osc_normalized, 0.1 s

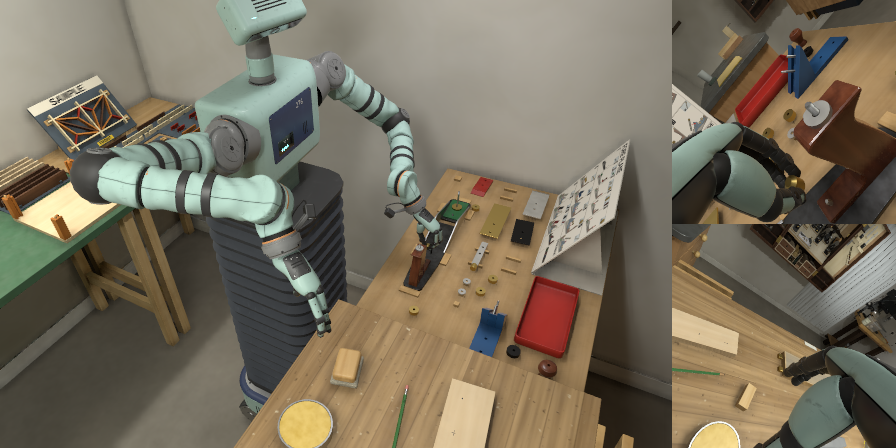R 397 -466 420, 0 0 -100, 87 -50 0, 81, tips 13 -10 103, 18 89 104, 3 90 105. L 403 136 88, 0 0 -100, -100 6 0, 6, tips 13 -30 104, 20 -49 105, 5 -47 105. Base. Camera 742 -937 1081, -40 66 -63, 87 48 -5

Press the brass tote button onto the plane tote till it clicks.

[0.000, 0.000, 0.000, 0.000, 0.000, 0.000, -1.00, 0.000, 0.000, 0.000, 0.000, 0.000, 0.000, 0.000, 0.000, 0.000, 0.002, 0.004, -0.060, -0.002, 0.005, 0.012, 1.00, 0.000, 0.000, 0.000, 0.000, 0.000, 0.000, 0.000, 0.000, 0.000, 0.000, 0.000, 0.000]
